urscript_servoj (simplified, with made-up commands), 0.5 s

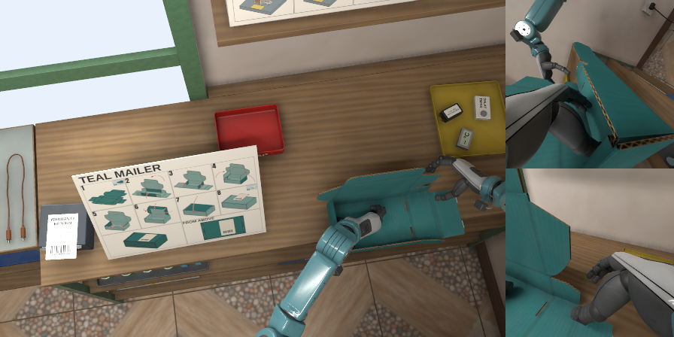R joints 48 28 -24 86 53 -64 31, 636 -169 852, 0 57 -82, 100 0 0, 62, tips 15 8 124, 21 86 125, 4 85 125. L joints 50 19 -41 94 48 -64 -52, 586 46 817, 49 1 -87, -9 100 -4, 77, tips 13 0 124, 21 -92 125, 4 -93 125. Torso joints 229. Base. Camera 321 363 2196, 30 -4 -95, -16 -99 0
right: servoj([0.8452, 0.4811, -0.4163, 1.5045, 0.9186, -1.1111, 0.5489])
right: rq_move(90)
right: set_thumb([0.015, 0.008, 0.124])
right: set_index([0.021, 0.086, 0.125])
right: set_middle([0.004, 0.085, 0.125])
left: servoj([0.8709, 0.3273, -0.7125, 1.6356, 0.8436, -1.1153, -0.9033])
left: rq_move(49)
left: set_thumb([0.013, 0.000, 0.124])
left: set_index([0.021, -0.092, 0.125])
left: set_middle([0.004, -0.093, 0.125])
set_torso([0.229])
set_base([0.000, 0.000, 0.0000])

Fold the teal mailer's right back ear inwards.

right: servoj([0.7377, 0.4967, -0.4223, 1.6999, 0.8376, -1.1342, 0.6761])
right: set_thumb([0.015, 0.009, 0.124])
right: set_middle([0.004, 0.086, 0.125])
left: servoj([0.8623, 0.3247, -0.7158, 1.6026, 0.8577, -1.0981, -0.9288])
left: rq_move(57)
left: set_thumb([0.020, -0.004, 0.125])
left: set_index([0.023, -0.093, 0.126])
set_base([0.000, 0.000, -0.0003])
